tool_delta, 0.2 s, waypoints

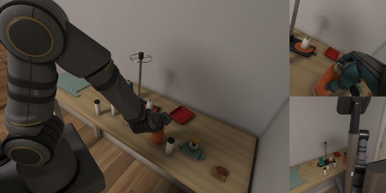R 89 478 466, 0 94 33, 78 -20 59, 54, tips 13 4 105, 18 73 106, 3 70 106. Camera 569, 4 58 81, 100 -6 0

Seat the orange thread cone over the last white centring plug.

R498499507500500500493t500503500i500496500m500494500
